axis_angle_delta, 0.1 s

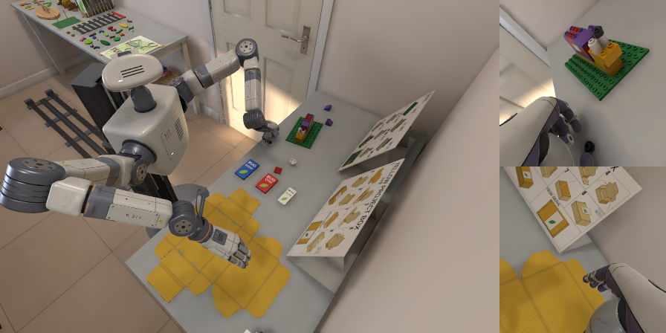R 463 -377 130, 0 0 -100, 100 0 0, 96, tips 15 -12 123, 21 106 124, 4 106 125, -13 107 122, -28 104 102. L 481 232 14, 0 0 -100, -45 -89 0, 17, tips 17 -24 107, 17 -70 108, 7 -43 74, -10 -40 66, -21 -39 59. Base. Camera 614 -660 930, -16 61 -78, 97 24 -2

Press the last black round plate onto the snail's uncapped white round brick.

right position: 0.0 0.0 0.0
left position: -0.1 0.0 -0.4; rotation: -0.42 0.56 -0.71 0.2; gripper: 1.7; thumb: 0.0 0.0 0.0; index: 0.0 0.0 0.0; middle: 0.0 0.0 0.0; ring: 0.0 0.0 0.0; little: 0.0 0.0 -0.1
base: 0.0 0.0 0.0
